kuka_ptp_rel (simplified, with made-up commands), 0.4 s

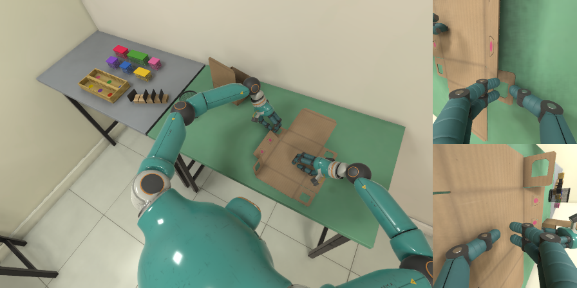R joints 71 55 -69 92 -57 44 121, 489 -31 926, 2 79 -61, 1 61 79, 14, tips 0 -16 144, 12 16 147, -12 16 147. L joints 80 48 -66 63 -70 72 117, 588 149 922, 2 -48 -87, -3 87 -48, 14, tips 0 15 145, 12 -16 147, -12 -16 147. Torso joints 481. Base. Camera 9 -126 1811, 35 41 -84, 62 -77 -13

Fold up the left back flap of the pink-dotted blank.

R: PTP_REL {A1 -0.03, A2 0.05, A3 0.01, A4 0.07, A5 -0.01, A6 -0.03, A7 0.01}
R: GRIP(32.6)
L: PTP_REL {A1 3.40, A2 -0.06, A3 -0.69, A4 1.24, A5 -0.74, A6 1.98, A7 3.74}
L: GRIP(17.6)
L: SET_thumb({thumb_x 0.0, thumb_y 1.0, thumb_z 1.2})
